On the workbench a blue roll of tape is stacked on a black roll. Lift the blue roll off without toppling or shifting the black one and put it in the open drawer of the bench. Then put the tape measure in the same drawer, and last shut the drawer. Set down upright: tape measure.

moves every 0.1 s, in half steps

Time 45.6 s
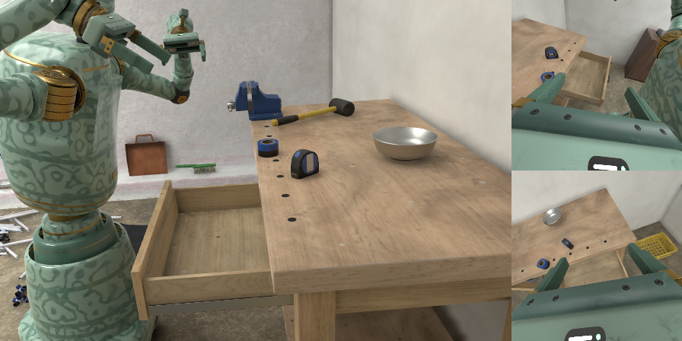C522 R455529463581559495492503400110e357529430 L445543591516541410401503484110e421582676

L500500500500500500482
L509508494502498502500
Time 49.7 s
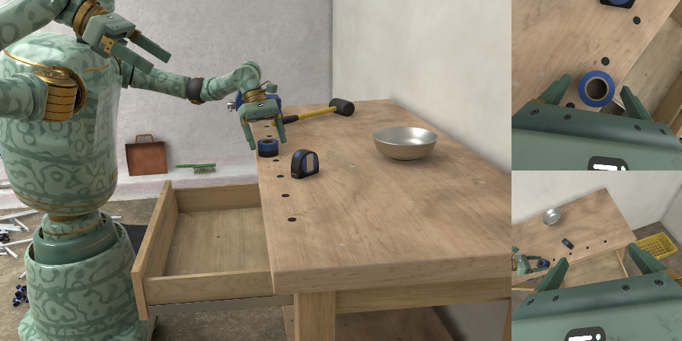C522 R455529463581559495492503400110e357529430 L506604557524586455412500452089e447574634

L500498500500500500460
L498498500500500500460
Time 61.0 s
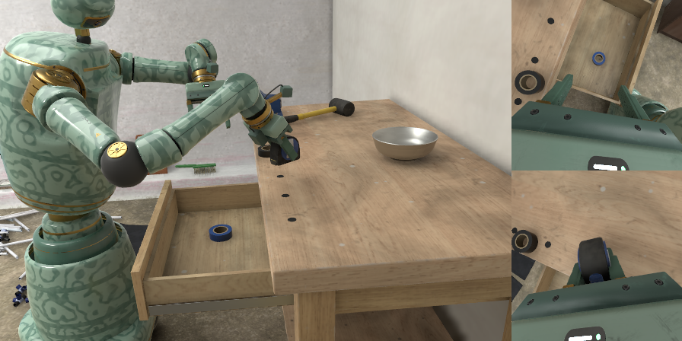C522 R517593506546582534559499419032e431573450 L467585544510586450402500481084e450560638

R411498434500504500500
R412506436500504502500
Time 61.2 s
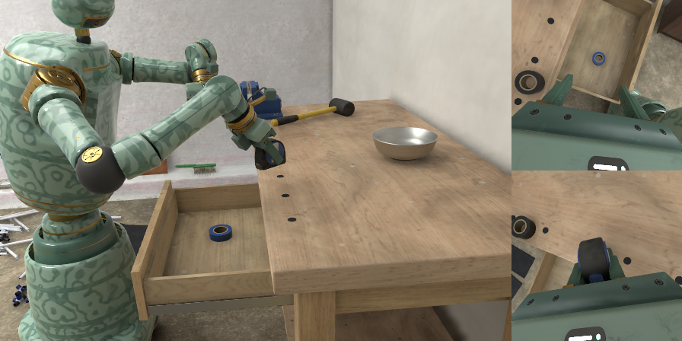C522 R505593497547582533558499418032e422572442 L467585544510586450402500481084e450560638

R416524437500506502500
R423540439500506500500
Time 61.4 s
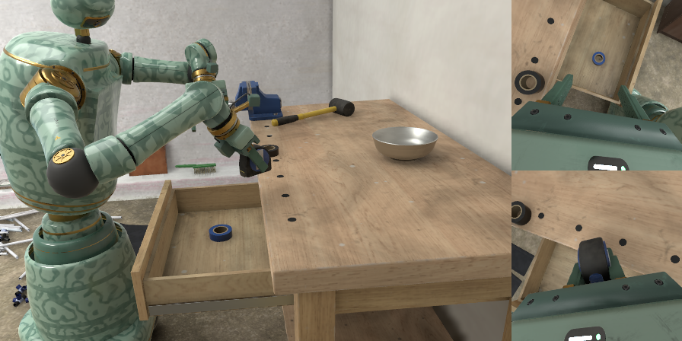C522 R496596491548582532556500417032e411570435 L467585544510586450402500481084e450560638

R433558449
R444576459
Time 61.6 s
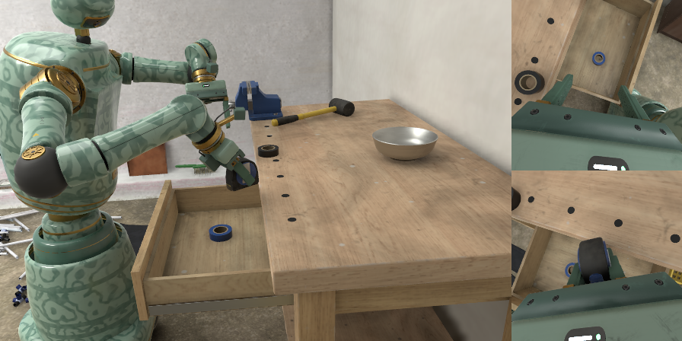C522 R489602485548582532555500416032e401567430 L467585544510586450402500481084e450560638

R461592472
R475600481
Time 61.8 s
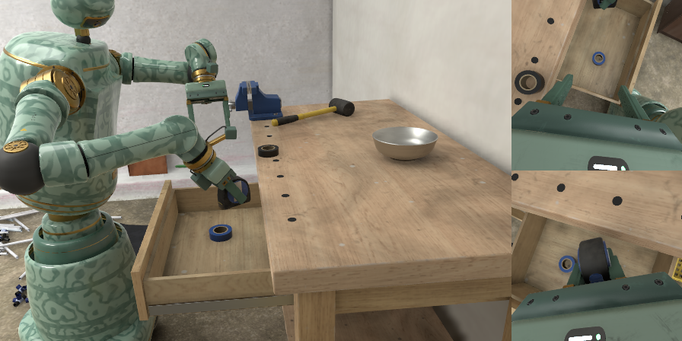C522 R484612482548582532555500416032e395564428 L467585544510586450402500481084e450560638

R488602490
R493602497498500500500
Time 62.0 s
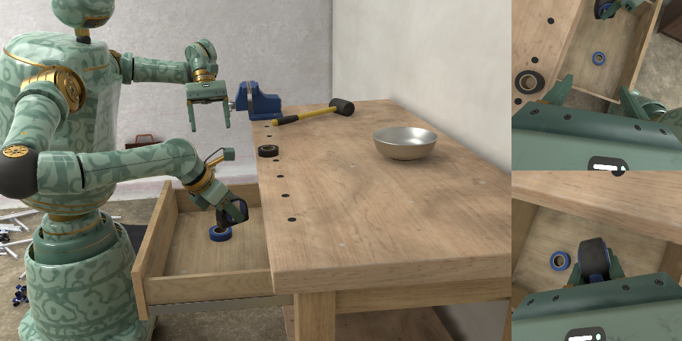C522 R483623481548582532555501416032e394567429 L467585544510586450402500481084e450560638

R496596499
R498584498e494558520
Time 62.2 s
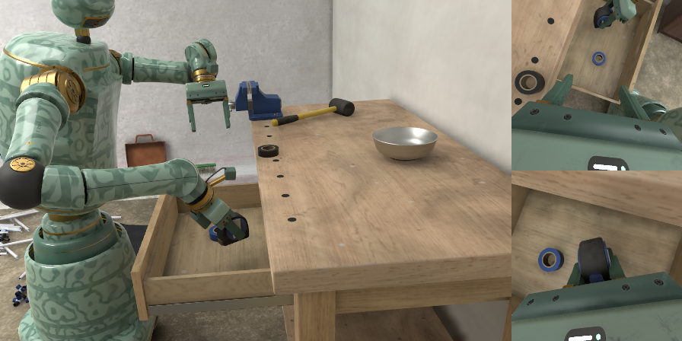C522 R483634481548582532555500416032e394573430 L467585544510586450402500481084e450560638

R498562500e496546517
R498544500
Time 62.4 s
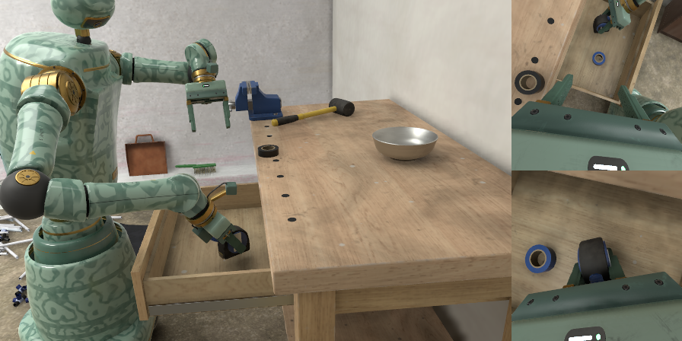C522 R483642481548582532555500416032e393579433 L467585544510586450402500481084e450560638

R500528500
R498520500
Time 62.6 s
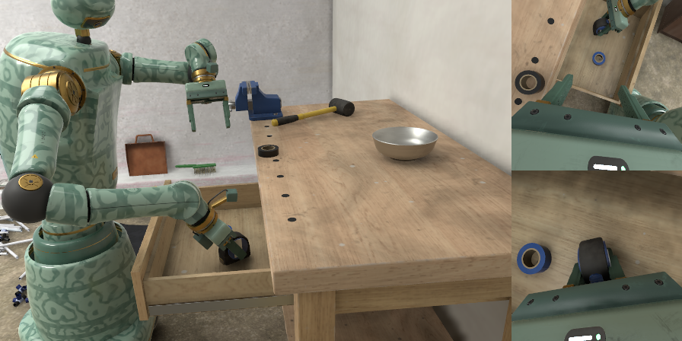C522 R483645481548582531555500416032e393581434 L467585544510586450402500481084e450560638

hold
R498500500
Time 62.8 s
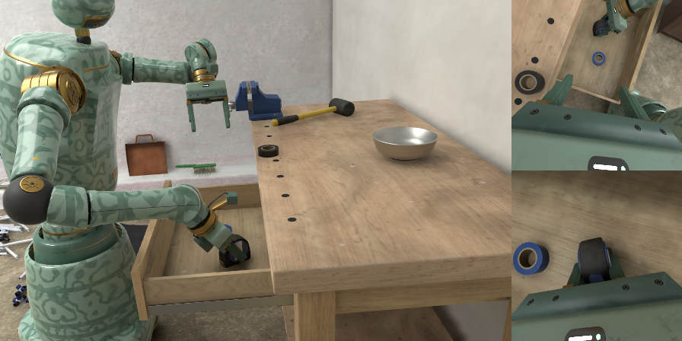C522 R483646481548582531555500416032e393582434 L467585544510586450402500481084e450560638

hold
hold
R500502500500500500526
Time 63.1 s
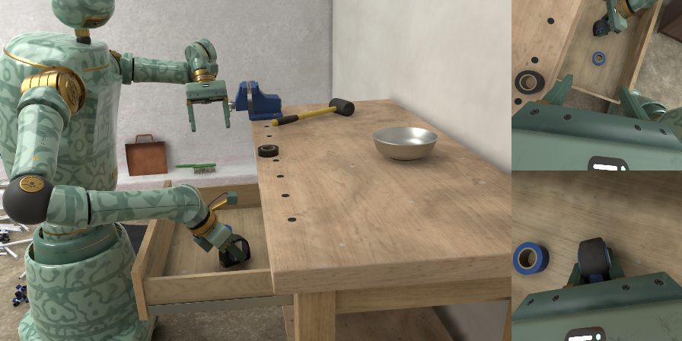C522 R482646481548582531555500416032e393582434 L467585544510586450402500481084e450560638

hold
hold
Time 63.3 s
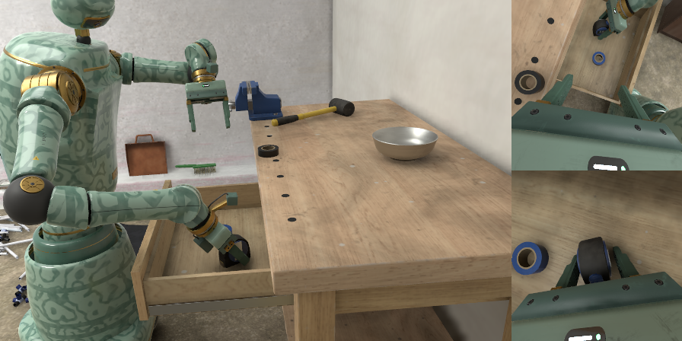C522 R483647481548582531555500416058e393582434 L467585544510586450402500481084e450560638

R500496500 L498498500
hold
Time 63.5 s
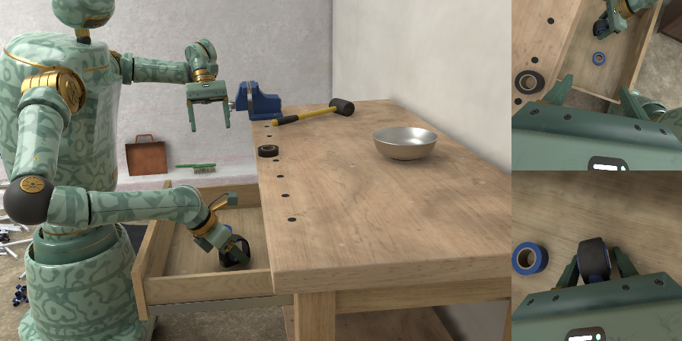C522 R483647481548582531555500416058e393582434 L467585544510586450402500481084e450560638

hold
R498488500
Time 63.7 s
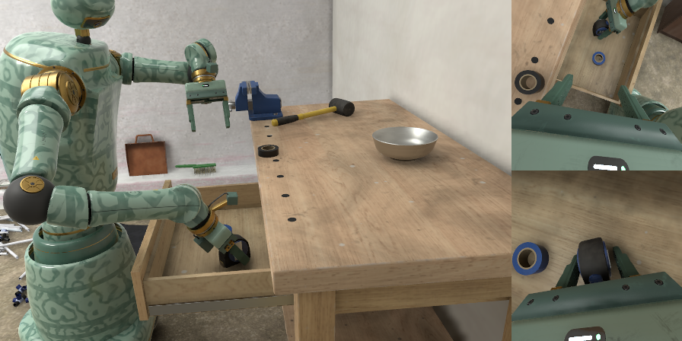C522 R483646481548582531555500416058e393582434 L467585544510586450402500481084e450560638

R498468500
R500440500
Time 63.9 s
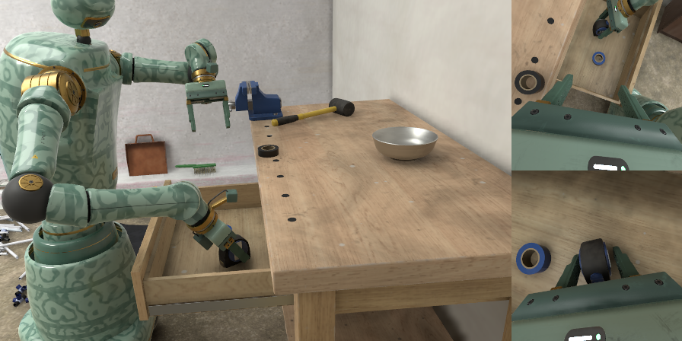C522 R482643481548582531555500416058e393580433 L467585544510586450402500481084e450560638

R500416502502500498500
R498400498503502495500
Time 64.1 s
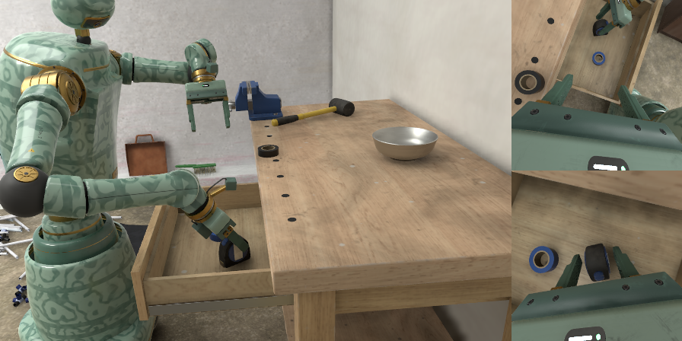C522 R483635481549582531555500416058e393575431 L467585544510586450402500481084e450560638

R491390496505502493500
R479402490505502493500
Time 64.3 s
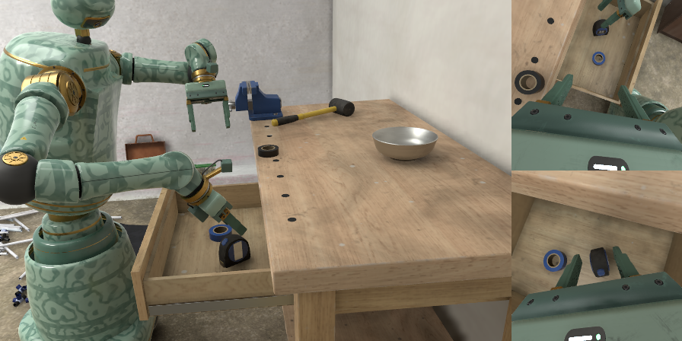C522 R482623480551580532554500416058e392566428 L467585544510586450402500481084e450560638

R464430487505500493500e491328479
R454450486505498493500
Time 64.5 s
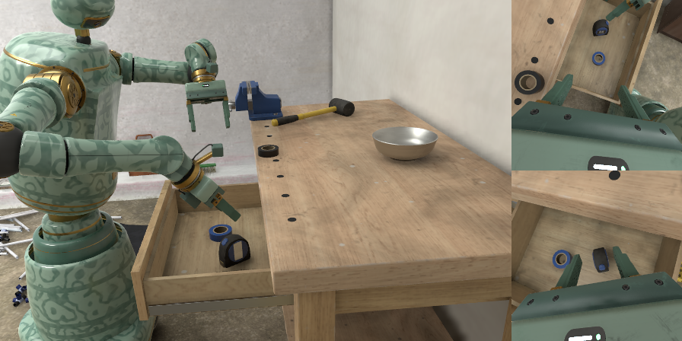C522 R478616479553578533553499415058e390549425 L467585544510586450402500481084e450560638

R441462474505500493500
R420476462505502493500
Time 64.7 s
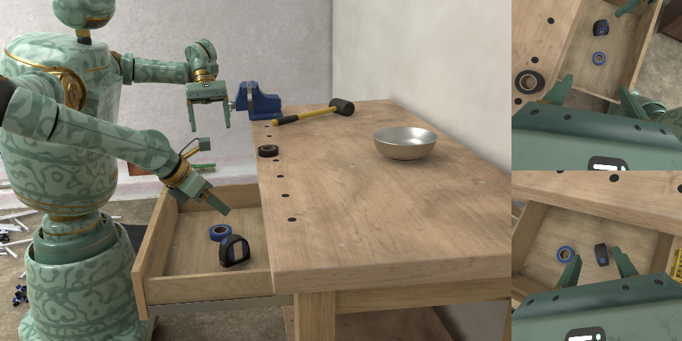C522 R472611476555576534553499415058e389530427 L467585544510586450402500481084e450560638

R404488454505502493500
R395496454505502493500
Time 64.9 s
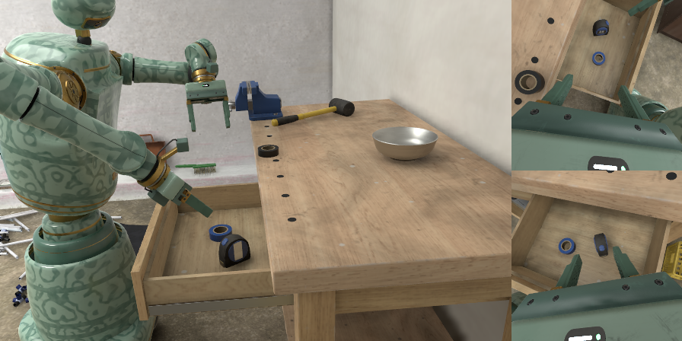C522 R462610471558574535552499415058e383519430 L467585544510586450402500481084e450560638

R394500456505502495500
R395502460505500495500e461442529
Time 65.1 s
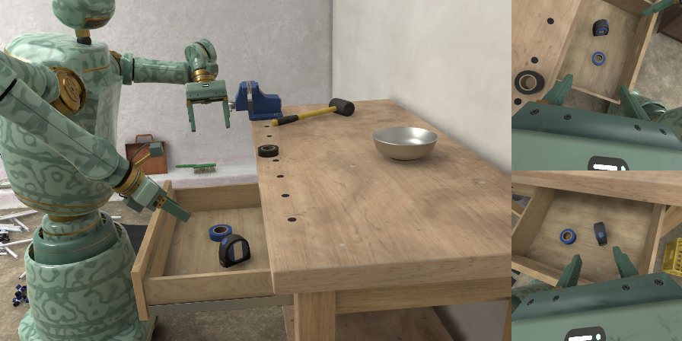C522 R451609466560572535551500414058e377511433 L467585544510586450402500481084e450560638

R393504460503500495500e467456526
R389504463505500493500
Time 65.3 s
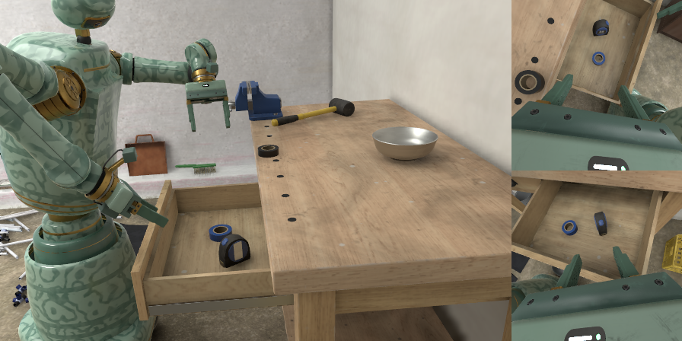C522 R440609462562570536551500414058e373506436 L467585544510586450402500481084e450560638

R396516466505500493500
R407540467505500493500
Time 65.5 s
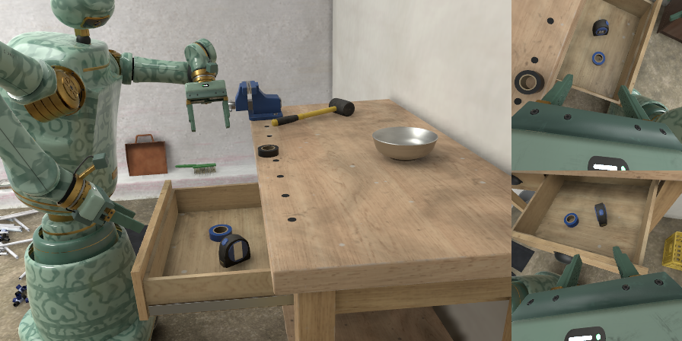C522 R429610458565567537550500413058e370504438 L467585544510586450402500481084e450560638

R429568475507502492500
R460594484506502490500
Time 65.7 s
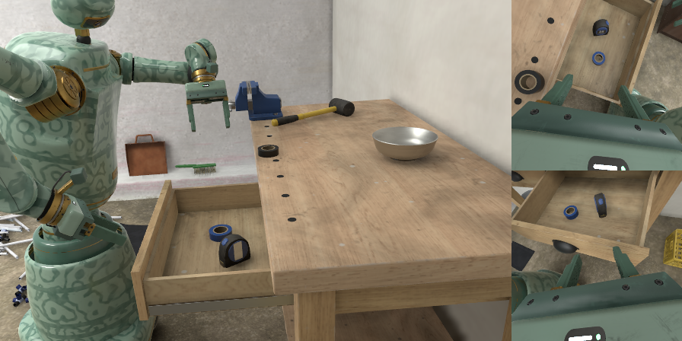C522 R421616455567564538549500413058e369510435 L467585544510586450402500481084e450560638

R488604492505500493500
R506598499503500495500
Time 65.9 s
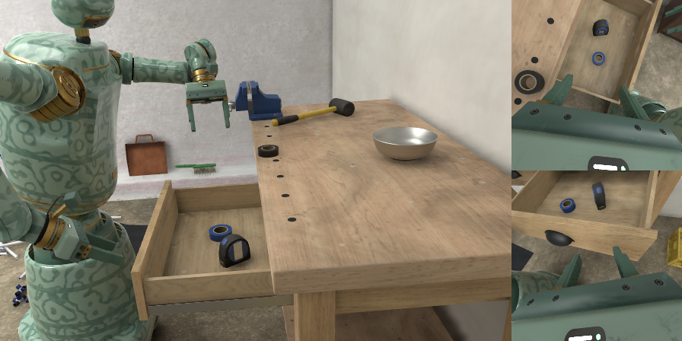C522 R419627454569561539549500413058e370522429 L467585544510586450402500481084e450560638

R511578502501502496500
R509554502
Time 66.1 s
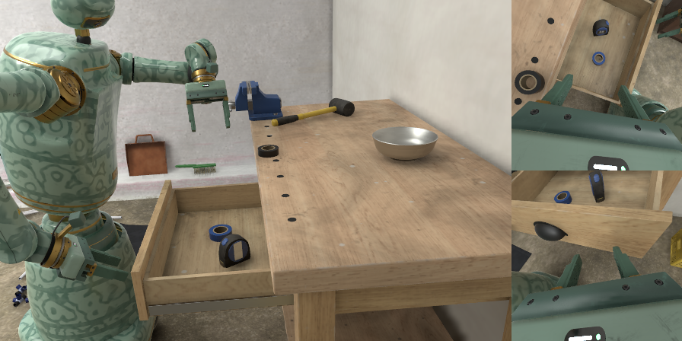C522 R421636454571559539548500412058e373532426 L467585544510586450402500481084e450560638

R506532501500500500500
R502514500
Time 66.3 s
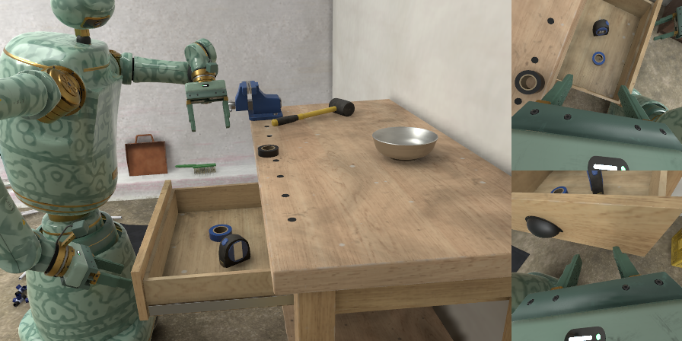C522 R422640454571559539548500412058e375536425 L467585544510586450402500481084e450560638

hold
hold
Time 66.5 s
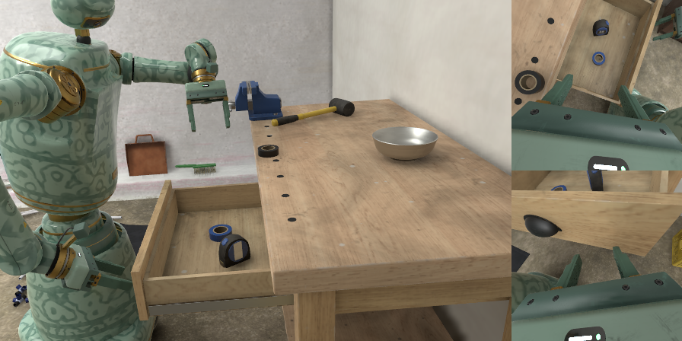C522 R421641454571559539548500412058e375537425 L467585544510586450402500481084e450560638

hold
R516498500
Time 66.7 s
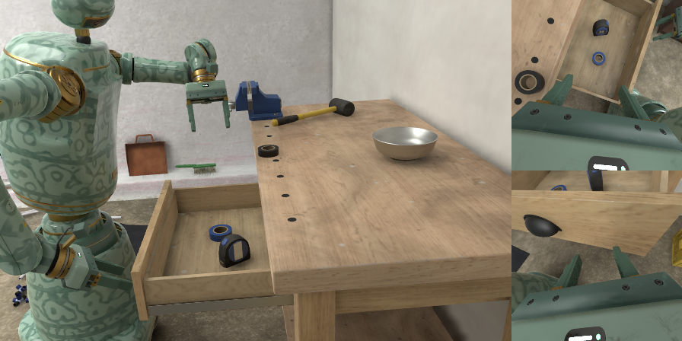C522 R422641454571559539548500412058e375536425 L467585544510586450402500481084e450560638

R533496499
R543496499
